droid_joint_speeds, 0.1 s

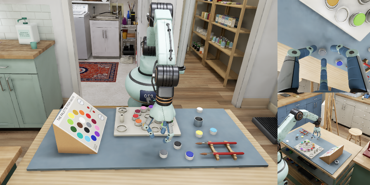R joints 3 42 74 0 56 -92, 594 -33 86, 0 -1 -100, 1 100 -1, 44, tips 0 -30 147, 26 15 146, -26 15 147. Torso joints 285. Base. Camera 1213 -171 591, -89 7 -45, 6 100 3

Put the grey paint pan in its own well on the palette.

[-0.06, 0.33, -0.47, -0.01, 0.13, 0.06, 0.69, 0.000, 0.000, 0.000, 0.000, 0.000, 0.000, 0.000, 0.000, 0.000, 0.000, 0.000, 0.000, 0.00]
